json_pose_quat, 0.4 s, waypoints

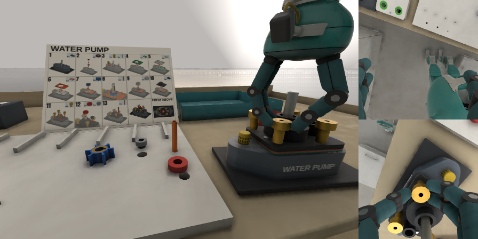R 309 -296 113, 0 -1 -100, 98 22 -1, 21, tips 0 -19 145, 12 19 146, -12 20 146. L 344 275 397, 0 0 -100, 0 -100 0, 126, tips 0 75 145, 12 -74 147, -12 -74 147. Base. Head -29 18. Camera 190 -45 187, 83 -45 -31, -48 -88 0
{"right": {"position": [0.309, -0.296, 0.113], "rotation": [0.000, 0.625, 0.780, -0.004], "gripper": 0.021, "thumb": [0.000, -0.019, 0.145], "index": [0.012, 0.019, 0.146], "middle": [-0.012, 0.020, 0.146]}, "left": {"position": [0.344, 0.275, 0.397], "rotation": [0.000, 1.000, 0.001, 0.000], "gripper": 0.126, "thumb": [0.000, 0.075, 0.145], "index": [0.012, -0.074, 0.147], "middle": [-0.012, -0.074, 0.147]}, "base": [0.000, 0.000, 0.000], "head": [-0.499, 0.319]}

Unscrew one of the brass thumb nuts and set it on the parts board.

{"right": {"position": [0.309, -0.294, 0.112], "rotation": [0.002, 0.887, 0.462, -0.005], "gripper": 0.020, "thumb": [0.000, -0.018, 0.144], "index": [0.012, 0.018, 0.146], "middle": [-0.012, 0.019, 0.146]}, "left": {"position": [0.344, 0.275, 0.398]}, "head": [-0.496, 0.317]}
